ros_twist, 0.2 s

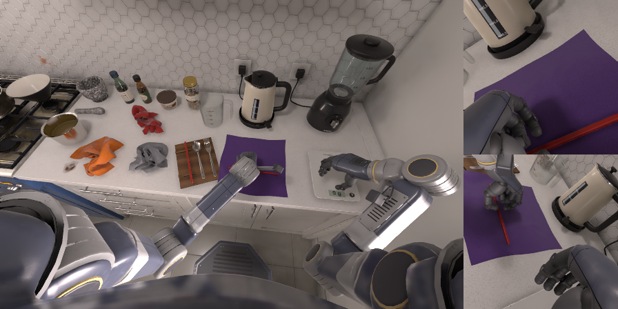R 374 -294 566, 0 0 -100, 76 64 0, 45, tips 15 17 124, 21 77 125, 4 77 125, -12 78 122, -28 80 109. L 452 -46 438, 0 -14 -99, -100 -5 1, 7, tips 18 -31 106, 18 -63 108, 6 -43 74, -10 -42 65, -21 -39 58. Base. Head 6 57. Camera 102 6 1095, 54 5 -84, 10 -100 0

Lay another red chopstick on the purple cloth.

right_twist: {linear: {x: 0.000, y: 0.000, z: 0.000}, angular: {x: 0.00, y: 0.00, z: 0.00}}
right_gripper: {position: 0.044}
right_thumb: {thumb_x: 0.000, thumb_y: 0.000, thumb_z: 0.000}
right_index: {index_x: 0.000, index_y: 0.000, index_z: 0.000}
right_middle: {middle_x: 0.000, middle_y: 0.000, middle_z: 0.000}
right_ring: {ring_x: 0.000, ring_y: 0.000, ring_z: 0.000}
right_little: {little_x: 0.000, little_y: 0.000, little_z: 0.000}
left_twist: {linear: {x: -0.001, y: 0.011, z: 0.057}, angular: {x: 0.00, y: 0.00, z: 0.00}}
left_gripper: {position: 0.011}
left_thumb: {thumb_x: 0.000, thumb_y: 0.007, thumb_z: 0.000}
left_index: {index_x: -0.005, index_y: -0.007, index_z: 0.004}
left_middle: {middle_x: 0.000, middle_y: 0.000, middle_z: 0.000}
left_ring: {ring_x: 0.000, ring_y: 0.005, ring_z: 0.003}
left_little: {little_x: -0.001, little_y: -0.002, little_z: 0.005}
cmd_vel: {linear: {x: 0.000, y: 0.000}, angular: {z: 0.00}}
head: {pan: 0.00, tilt: 0.00}
